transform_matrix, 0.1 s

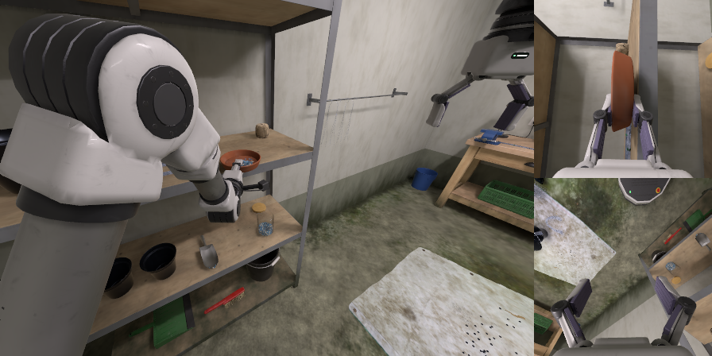R 566 -248 755, 0 0 -100, 0 100 0, 96. L 653 262 562, 97 23 0, 0 0 -100, 26. Camera 145 24 842, 83 23 -50, 26 -97 0
right matrix: -1.000 0.000 -0.002 0.566 0.000 1.000 0.000 -0.248 0.002 0.000 -1.000 0.755; gripper: 0.096
left matrix: 0.230 -0.002 0.973 0.653 -0.973 -0.003 0.230 0.262 0.002 -1.000 -0.003 0.562; gripper: 0.026

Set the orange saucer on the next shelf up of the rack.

right matrix: -1.000 0.000 -0.001 0.565 0.000 1.000 0.000 -0.248 0.001 0.000 -1.000 0.756
left matrix: 0.263 0.013 0.965 0.663 -0.965 0.002 0.263 0.270 0.001 -1.000 0.013 0.554; gripper: 0.000
